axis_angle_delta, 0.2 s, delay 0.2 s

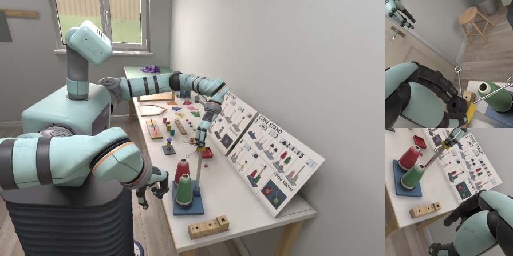R 331 -336 311, 0 1 -100, 69 72 0, 18, tips 13 18 104, 13 61 105, 5 37 62. L 470 -10 279, 0 1 -100, 37 93 1, 23, tips 13 -22 104, 20 -58 105, 5 -58 105. Base. Camera 377 -724 701, 7 89 -46, 100 -3 8

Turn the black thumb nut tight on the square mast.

right position: 0.0 0.1 0.0; gripper: 1.8; thumb: 0.0 0.1 0.0; index: 0.0 0.0 0.0; middle: 0.0 0.0 0.0
left position: -0.1 0.1 0.1; rotation: -0.01 -0.01 1.00 46.9; gripper: 3.2; thumb: 0.0 0.5 0.0; index: 0.0 -0.4 0.0; middle: 0.0 -0.4 0.0
base: 0.0 0.0 0.0
